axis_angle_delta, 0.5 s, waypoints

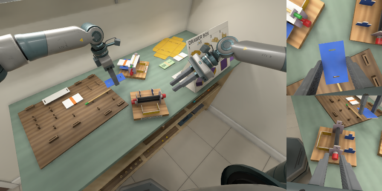R 526 -275 130, 5 71 -71, 100 -7 0, 28. L 684 4 95, 2 -18 -98, -97 -24 2, 59. Base. Camera 131 -21 576, 63 -16 -76, -24 -97 0

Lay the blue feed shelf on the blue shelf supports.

right position: 0.0 -0.1 0.0; rotation: -0.91 -0.28 -0.31 0.1
left position: -7.5 -13.9 0.9; rotation: -0.55 -0.10 -0.83 19.3; gripper: 5.4
